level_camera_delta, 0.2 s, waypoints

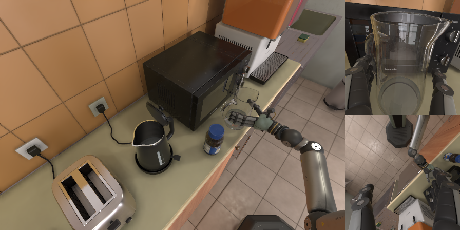R 614 256 375, 0 100 0, -100 0 1, 126, tips 0 -75 145, 23 74 147, 0 74 147, -23 74 147. L 322 642 550, -67 4 74, 74 1 67, 126, tips 0 76 145, 23 -74 147, 0 -74 147, -23 -74 147. Camera 1675, -2 78 63, 100 2 0

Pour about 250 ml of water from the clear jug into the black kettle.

R500500500500500500500 L500500501500500500500t500496500i500504500m500504500r500504500
